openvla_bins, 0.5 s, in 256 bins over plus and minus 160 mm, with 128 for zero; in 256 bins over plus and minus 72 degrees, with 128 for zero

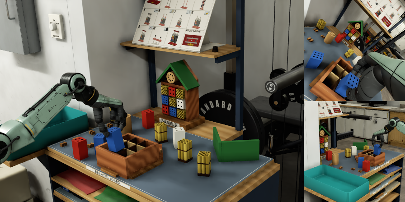R -147 106 1556, 21 93 31, 69 -36 63, 39, tips 19 26 148, 31 84 150, 8 84 150, -14 51 67. Base. Camera 1473, -6 -95 -32

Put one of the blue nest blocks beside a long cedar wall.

133 140 132 128 125 137 53 128 128 128 128 128 128 128 128 128 128 128 128 128 128 128
